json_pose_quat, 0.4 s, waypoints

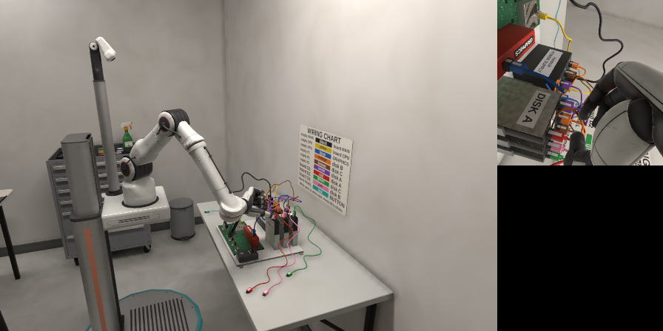R 605 -305 207, 92 5 -40, -1 100 8, 9, tips 24 45 155, 25 89 157, 9 61 105, -14 57 93, -31 56 85. Base. Camera 69 -1474 814, 34 90 -29, 94 -35 -1
{"arm": {"position": [0.605, -0.305, 0.207], "rotation": [0.547, 0.016, 0.836, 0.038], "gripper": 0.009, "thumb": [0.024, 0.045, 0.155], "index": [0.025, 0.089, 0.157], "middle": [0.009, 0.061, 0.105], "ring": [-0.014, 0.057, 0.093], "little": [-0.031, 0.056, 0.085]}, "base": [0.000, 0.000, 0.000]}

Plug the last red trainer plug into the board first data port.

{"arm": {"position": [0.546, -0.192, 0.195], "rotation": [0.346, -0.055, 0.937, 0.009], "gripper": 0.014, "thumb": [0.024, 0.041, 0.155], "index": [0.024, 0.093, 0.157], "middle": [0.009, 0.062, 0.105], "little": [-0.030, 0.056, 0.085]}}
